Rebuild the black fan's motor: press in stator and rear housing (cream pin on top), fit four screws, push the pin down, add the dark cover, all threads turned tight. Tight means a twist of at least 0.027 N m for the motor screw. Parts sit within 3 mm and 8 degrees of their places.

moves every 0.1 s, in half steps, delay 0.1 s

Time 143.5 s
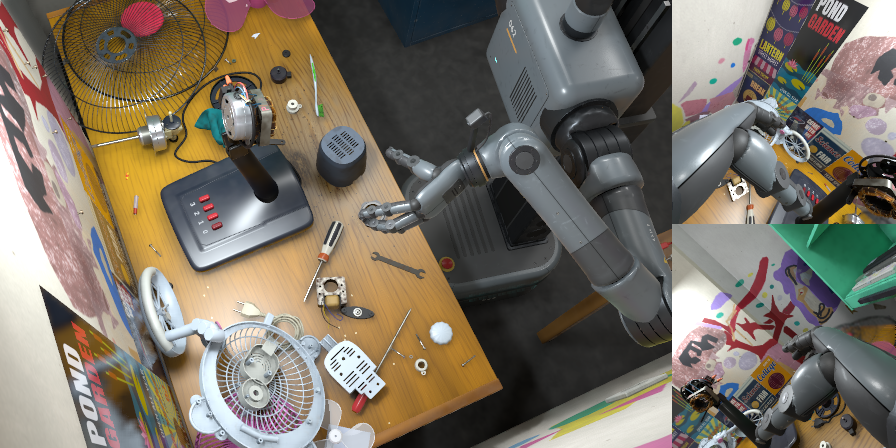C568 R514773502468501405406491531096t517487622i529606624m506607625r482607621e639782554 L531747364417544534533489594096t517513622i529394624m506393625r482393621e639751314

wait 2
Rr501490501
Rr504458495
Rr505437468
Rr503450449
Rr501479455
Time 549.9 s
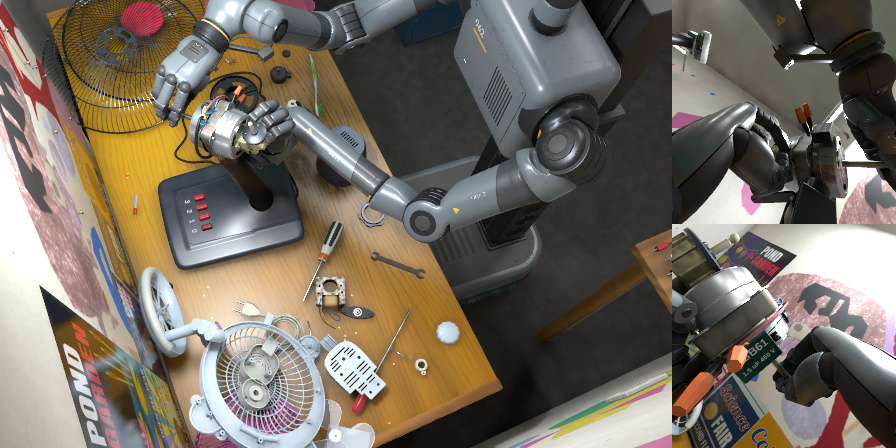C568 R442750397457575450466435431000t516543621i524550624m506549621r486543556e519791479 L474752392455439435439574472000t517461608i524450609m506456569r487459562e560796373

Li500502499
hold
L502500504
L509506512t500499499e500500500
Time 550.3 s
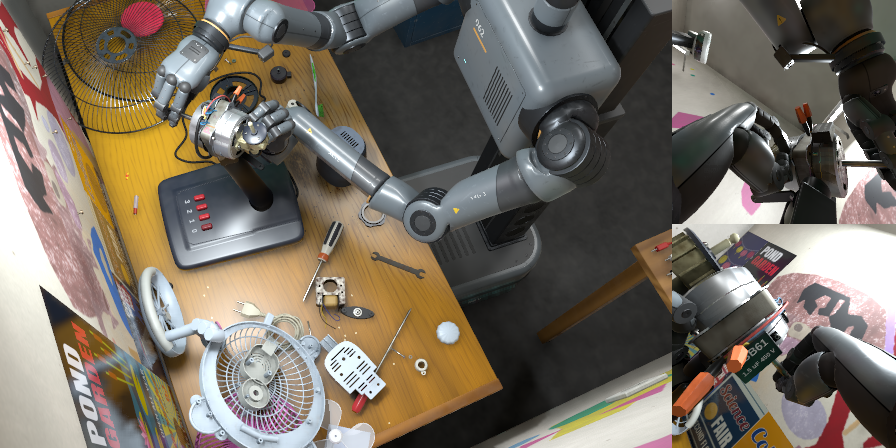C568 R442750397457575450466435431000t516543621i524550624m506549621r486543556e519791479 L474752392455439435439574472000t517461608i524449609m506456569r487459562e560796373

L516512524e503504502
L520514536491500495500
L522510541480502490500
L517502534463500484500
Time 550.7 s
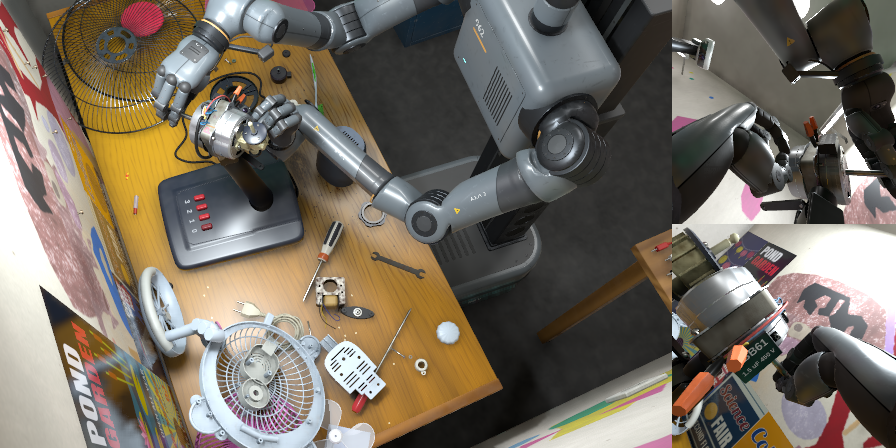C568 R442750397457575450466435431000t516543621i524550624m506549621r486543556e519791479 L478754399453436439442574467000t517461607i524450609m506456569r487459562e563799372

L510496525446500477500
R502498504502504501500 L508496517437498473500e544498396
R505496508503512502500 L511498513436496475500e545484392
R505496510503516502500 L512502507435494477500
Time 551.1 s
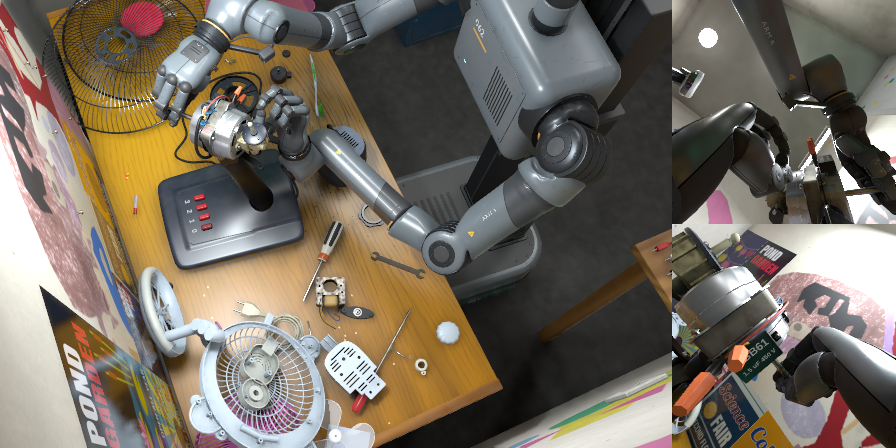C568 R442750398454575453464436432000t516543621i524550624m506549621r486543556e520791479 L480754404441426468455563437000t517461607i524450609m506456569r487459562e572799352

R505496510502516501500 L511504502434492478500
R505496510503514499500 L512508496433488480500
R506496509503514499500 L512510488434484481500e551448412
R506496509502516501500 L512512484436482482500t501498499
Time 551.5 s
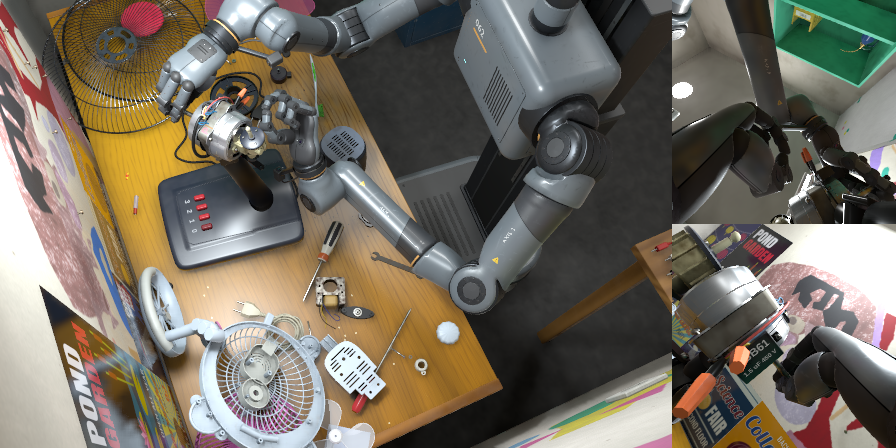C568 R443750399449576459457437436000t516543621i524550624m506549621r486543556e521793477 L482756405431427499469531410000t517461607i524450609m506456569r487459562e583791332

R507496511502516501500 L513514482437482485500
R508496510503514499500 L514516481437480488500
R508496510503514499500 L514518478436476489500
R506496509504516500500 L513520475438474490500
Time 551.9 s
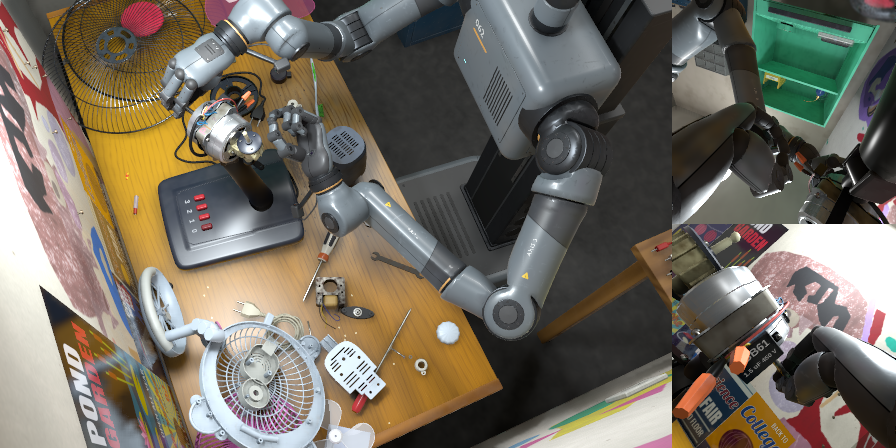C568 R444750402445577467450438440000t516543621i524550624m506549621r486543556e522794476 L484760401423439519485487402000t517461607i524450609m506456569r487459562e594780320

R506494509503516502500 L513520471438472490500
R509494508502516501500 L511520470439470493500
R509494508502514501500 L511522470440470494500
R509494508503514499500 L511524467441466497500t500498499
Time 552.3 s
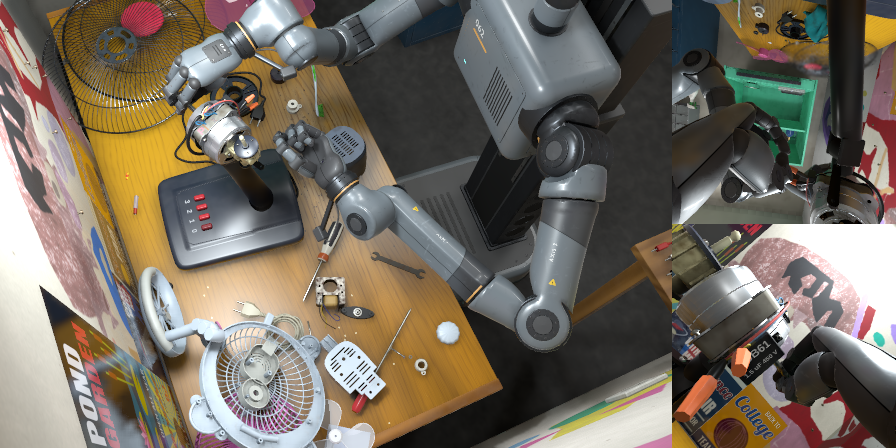C568 R445749403441577475444438445000t516543621i524550624m506549621r486543556e523795474 L486765394416453527504445417000t517461607i524450609m506456569r487459562e604776315

R509494508503516499500 L510522464442464500500e530538516
R509494508502516501500e496496500 L508520463443464501500
R510494506503514502500e492494505 L507520462443462501500
R510494506504514500500e493492500 L506518459444462503500
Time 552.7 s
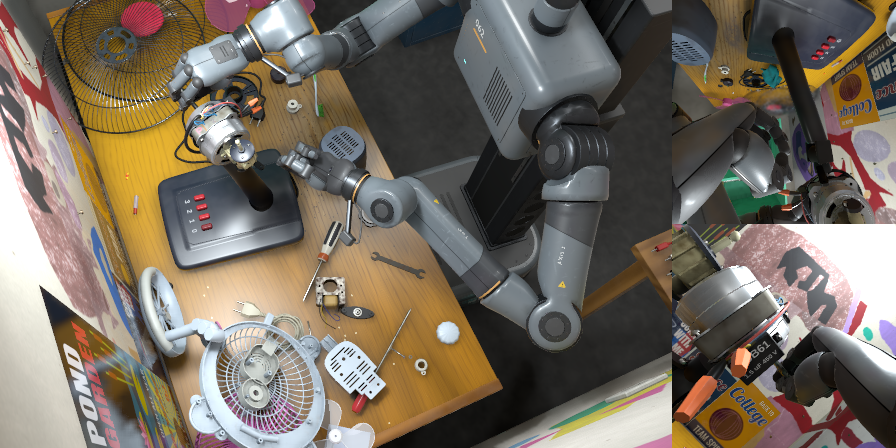C568 R447749405438577483438439451000t516543621i524550624m506549621r486543556e523795474 L488770386410463522523416452000t517461607i524450609m506456569r487459562e609783318

R509494505503514499500 L504516458445462509500
R507496504502510501500 L500512458445462513500
R503496502 L494508456446464516500
R502496501500500500500 L485496456446470523500
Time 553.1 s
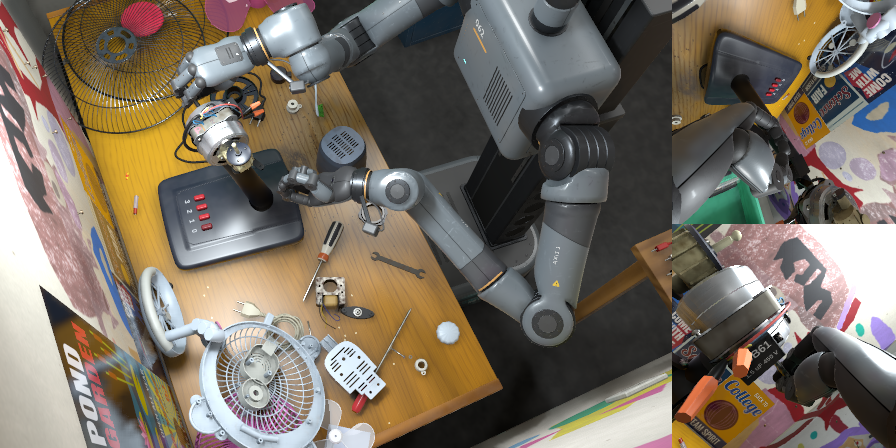C568 R448749406437577489435439454000t516543621i524550624m506549621r486543556e523794473 L487773376409461513539408497000t517461607i524450609m506456569r487459562e608789322

L477484458447480529500
L475474468459492529500
L477470479472502523500
L487480490486504512500
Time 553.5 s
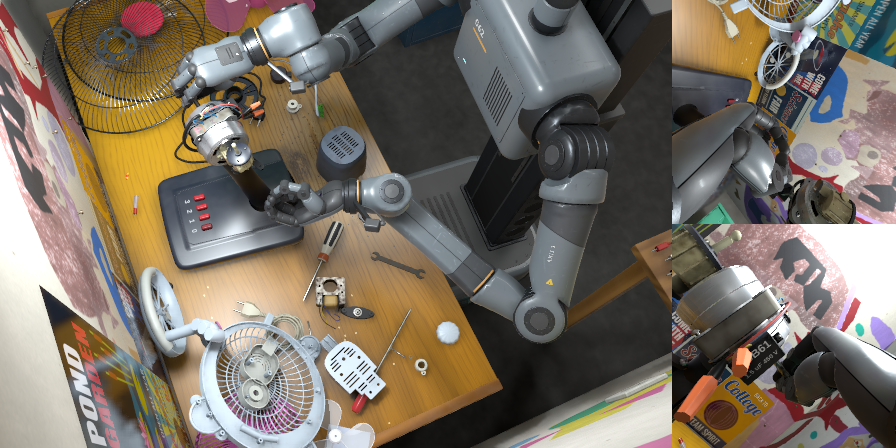C568 R448749406437577489435440454000t516543621i524550624m506549621r486543556e523794473 L482767369417448520555421528000t517461607i524450609m506456569r487459562e606790323

hold
hold
hold
hold
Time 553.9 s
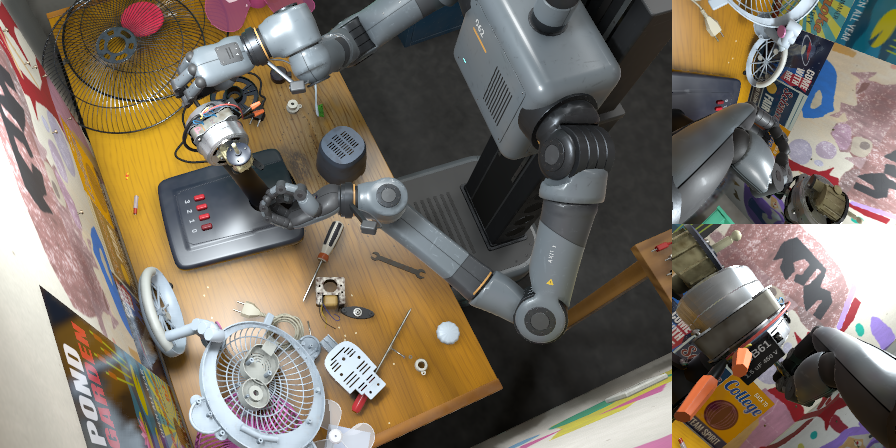C568 R448749406437577488435440454000t516543621i524550624m506549621r486543556e523794473 L482767369418447521557423529000t517461607i524450609m506456569r487459562e606790323

hold
R503492502
hold
L500498500499500502500
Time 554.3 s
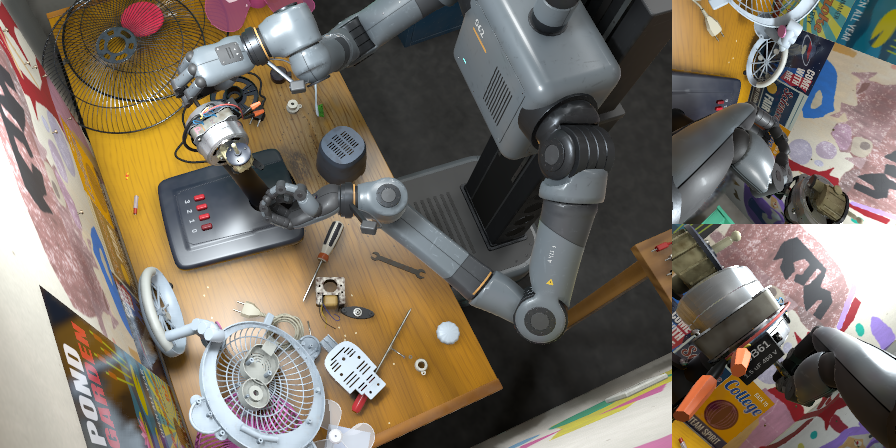C568 R448749406437577489435440454000t516543621i524550624m506549621r486543556e523794473 L482767369418448521557423529000t517461607i524450609m506456569r487459562e606790323

hold
hold
L484484507499500502500
L466468514498500503500
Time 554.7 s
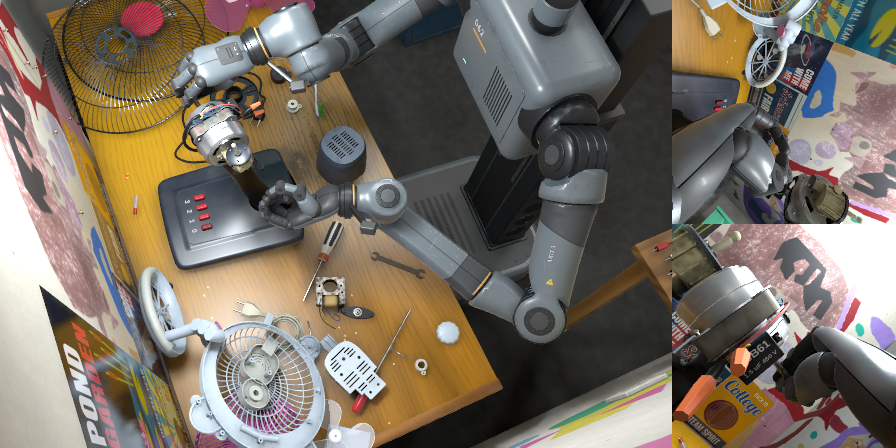C568 R448749406437577489435440454000t516543621i524550624m506549621r486543556e523794473 L480766369418447522557424529000t517461607i524450609m506456569r487459562e605790323

L463466522
L473476528499500502500
L490486536
L502492539500502500500
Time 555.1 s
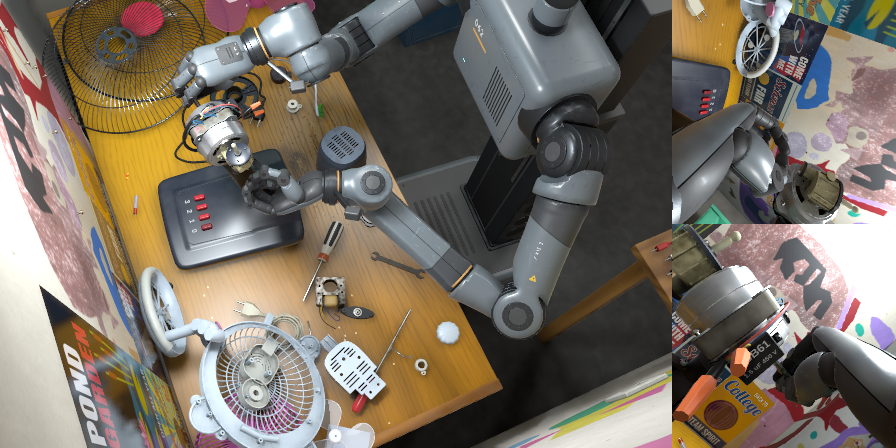C568 R448749406437577489435440454000t516543621i524550624m506549621r486543556e523794473 L474760375419445522559425530000t517461607i524450609m506456569r487459562e595790326

L516494540501504498500
L523496540501504498500
L522496541499504497500e494508510
L516496543500506496500
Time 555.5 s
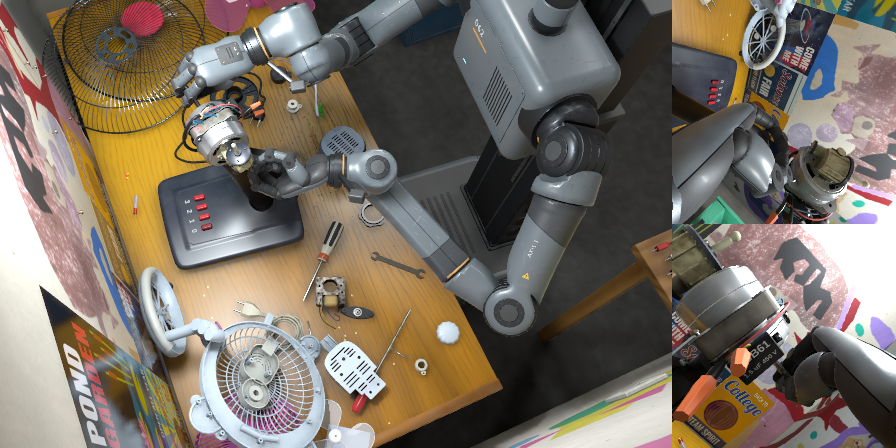C568 R448749406437577489435440454000t516543621i524550624m506549621r486543556e523794473 L478760383419447524558424528000t517461607i524450609m506456569r487459562e593791327

L511496544
L505496545501504498500
L498498546500506496500
L495498544500506496500
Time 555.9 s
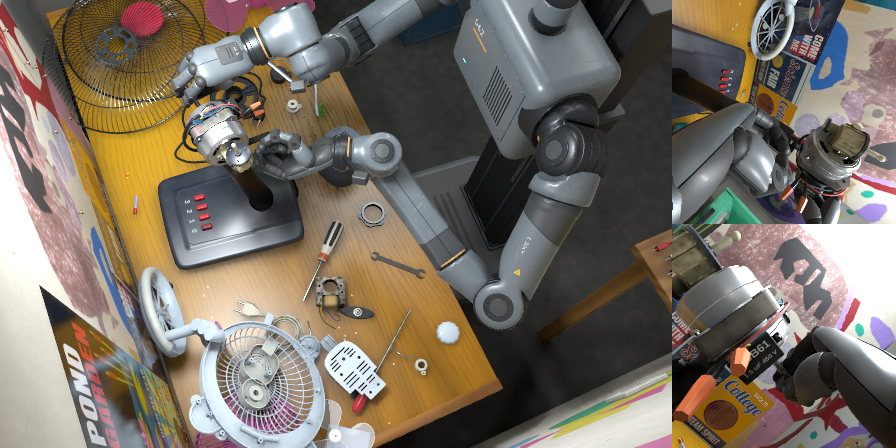C568 R448749406437577488435440454000t516543621i524550624m506549621r486543556e523794473 L478759393418449527557422525000t517461607i524450609m506456569r487459562e588792330

L488500542500504496500
L486500538500504496500
L490498524
hold
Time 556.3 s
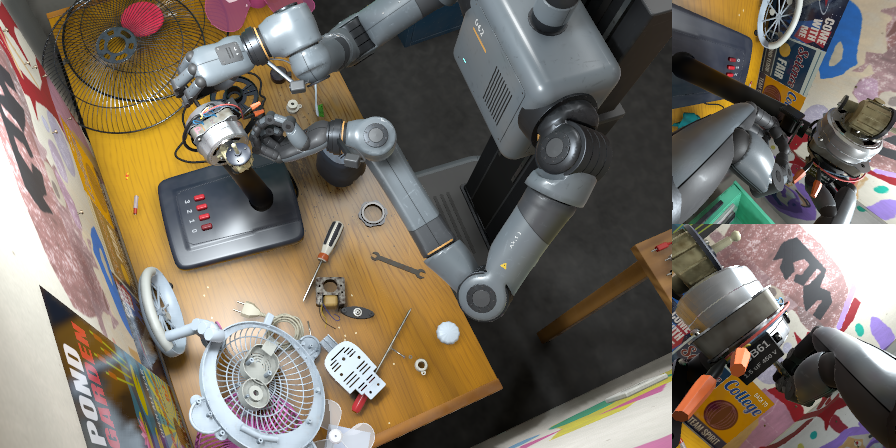C568 R448749406437577488435439454000t516543621i524550624m506549621r486543556e523794473 L476759400418451529556420523000t517461607i524450609m506456569r487459562e582792333

Li500502499
hold
L503498499
L502496492500504496500t501500500i500499500m500500501r500501501
L504492482499508490500t501504500i501493500m500500504r500501503
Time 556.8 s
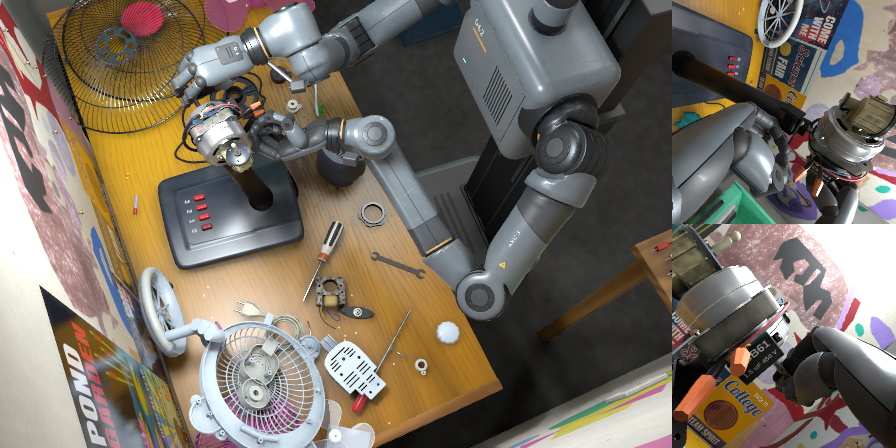C568 R448749406437577488435439454000t516543621i524550624m506549621r486543556e523794474 L476759400417452530555419523000t517461607i524450609m506456569r487459562e582791332

L503488472499514483500t500507500i501490500m500500505r500501505
L504486467498518476500
L501486468498520473500
L498484473499520474500e514422454
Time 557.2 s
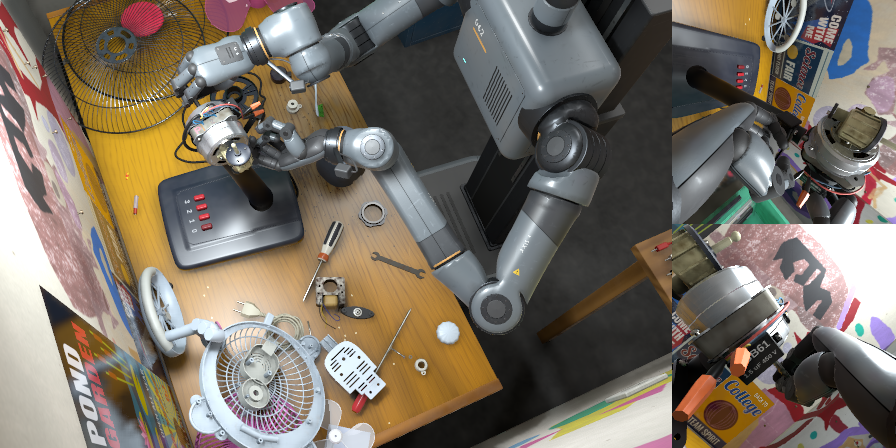C568 R448749406437577488435439454000t516543621i524550624m506549621r486543556e523794474 L476758393415466540544412518003t517468607i525440609m506456574r487460567e586777322

L494484475498518476500e511422462
L493486477498518476500e510420468
L492486479498514480500
L495490485499510486500
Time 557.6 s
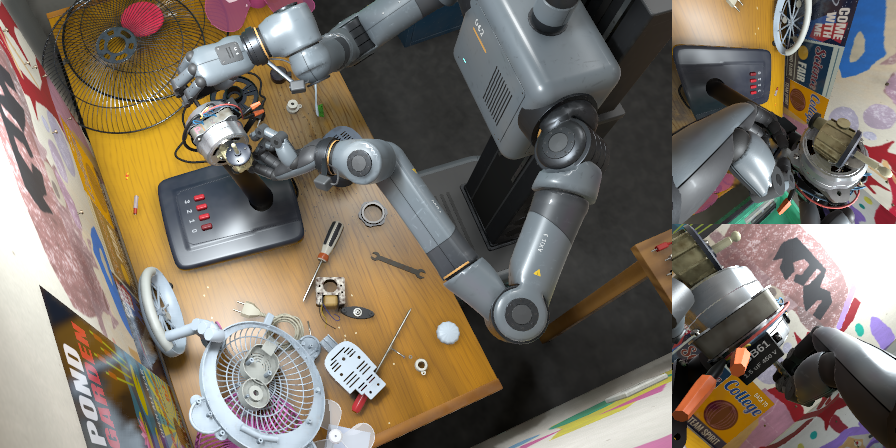C568 R448749406437577488435439454000t516543621i524550624m506549621r486543556e523794474 L474755389416480551531406514004t517468607i525440609m506456574r487460567e587762315

L500494493
L503498499499502497500
hold
hold
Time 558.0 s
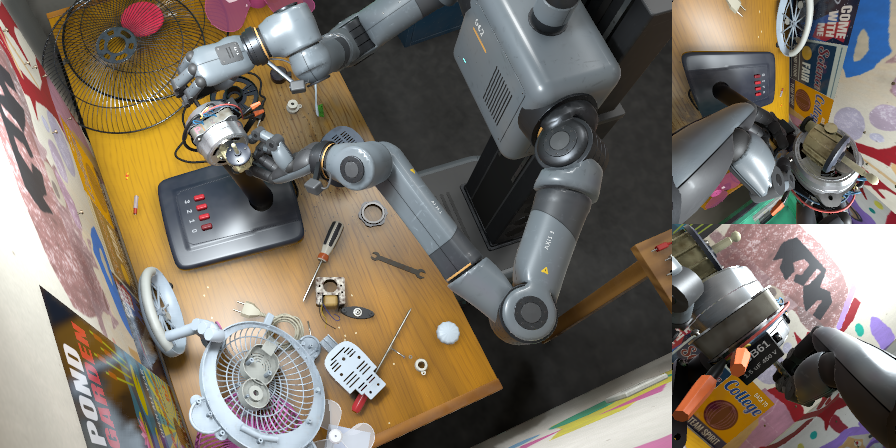C568 R448749406437577488435440454000t516543621i524550624m506549621r486543556e523794474 L473755388417484553528405514004t517468607i525440609m506456574r487460567e588758314

L507488504500502500500
L511478509501502498500
L513474510499504497500
L511476509
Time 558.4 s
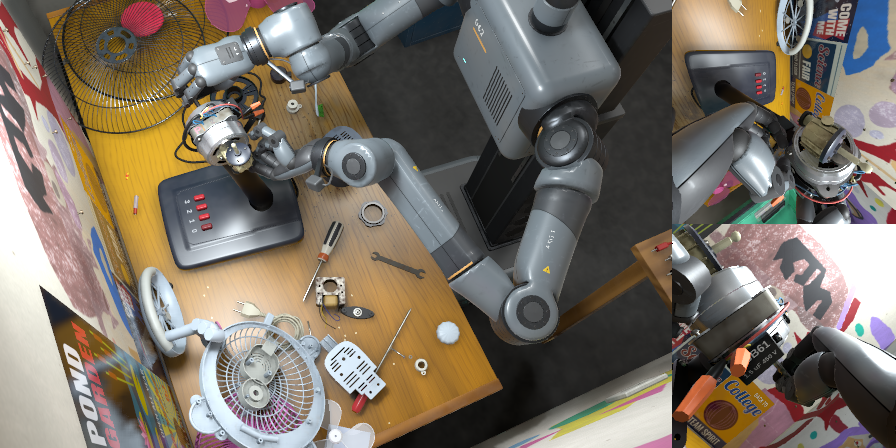C568 R448749406437577488435439454000t516543621i524550624m506549621r486543556e523794474 L475752389418484555527405513004t517468607i525440609m506456574r487460567e588756314

L509484505
hold
hold
hold
